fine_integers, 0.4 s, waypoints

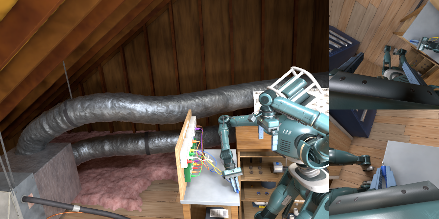R 376 -25 16, -5 58 -81, 100 8 0, 13. L 330 250 448, 0 0 -100, 0 -100 0, 110. Base. Camera 886 1316 1038, -10 -94 -32, -98 14 -11
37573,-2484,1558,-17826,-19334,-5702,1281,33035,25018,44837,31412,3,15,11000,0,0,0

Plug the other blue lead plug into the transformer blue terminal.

37672,-2480,2658,-18199,-19057,-5816,0,33105,25032,44824,31410,5,4,11000,12,-2,0
